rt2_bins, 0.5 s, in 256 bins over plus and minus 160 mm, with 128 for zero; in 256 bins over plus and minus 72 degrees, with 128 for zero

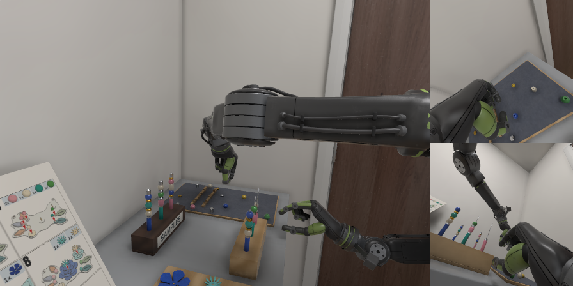R 415 157 58, 69 68 -26, 31 5 95, 15, tips 15 26 125, 15 68 125, 7 43 74, -10 40 66, -22 39 60. L 631 189 98, -1 0 -100, -63 78 1, 11, tips 17 -28 106, 17 -65 108, 6 -43 74, -10 -40 66, -21 -39 60. Base. Camera -19 677 404, 82 -54 -21, -54 -84 3

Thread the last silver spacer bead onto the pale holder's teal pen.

0 128 128 128 128 128 128 216 128 128 128 128 128 128 128 128 128 128 128 128 128 128 128 174 111 97 129 128 164 226 129 126 128 128 127 128 129 128 128 129 128 129 127 128 128 128 128 128
